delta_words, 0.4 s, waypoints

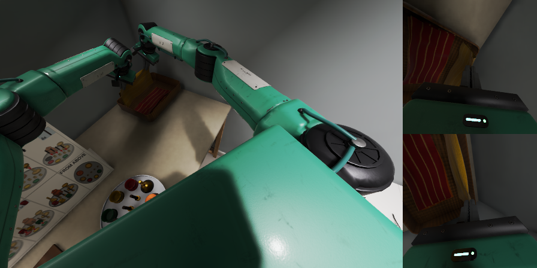R -318 444 742, -42 88 20, -79 -47 39, 2. L -396 443 568, -42 89 20, -90 -44 7, 2. Base. Head -32 57. Camera 1361, 0 84 54, 100 0 0

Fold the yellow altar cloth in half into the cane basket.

R right 11 down 12 near 5 tipnear 1 tipright 2 close 2 L right 11 down 13 near 5 tipnear 1 tipright 1 close 2 B500500500
